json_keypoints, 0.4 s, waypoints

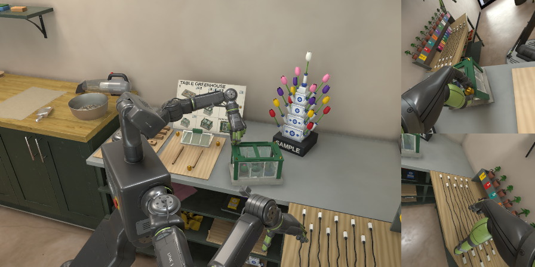R 334 -420 253, 0 0 -100, 100 0 0, 96, tips 15 -12 123, 21 106 124, 4 106 125, -13 107 122, -28 104 102. L 572 234 167, 0 -1 -100, 17 99 -1, 17, tips 15 -31 125, 23 -63 125, 6 -64 125, -10 -42 59, -22 -41 53. Base. Camera -181 -924 1065, 38 76 -53, 89 -45 -1
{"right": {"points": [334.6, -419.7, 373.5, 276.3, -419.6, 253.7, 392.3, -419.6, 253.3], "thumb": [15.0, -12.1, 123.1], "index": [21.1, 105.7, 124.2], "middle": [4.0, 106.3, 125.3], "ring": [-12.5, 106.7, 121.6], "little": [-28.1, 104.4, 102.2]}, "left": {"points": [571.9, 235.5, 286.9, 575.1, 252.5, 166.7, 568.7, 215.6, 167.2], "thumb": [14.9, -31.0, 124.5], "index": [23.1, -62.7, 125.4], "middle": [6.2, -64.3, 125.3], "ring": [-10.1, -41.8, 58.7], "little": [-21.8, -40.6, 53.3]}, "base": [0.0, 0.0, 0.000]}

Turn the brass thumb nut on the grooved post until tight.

{"right": {"points": [333.1, -418.4, 374.3, 275.0, -418.5, 254.4, 391.0, -418.5, 254.3]}, "left": {"points": [573.0, 235.0, 287.2, 574.4, 246.4, 167.2, 572.2, 223.5, 167.2], "thumb": [14.5, -33.2, 124.5], "index": [22.8, -61.3, 125.0], "middle": [6.2, -61.7, 124.7], "ring": [-10.4, -41.2, 59.4], "little": [-21.5, -40.6, 53.1]}, "base": [0.4, -0.1, 0.000]}
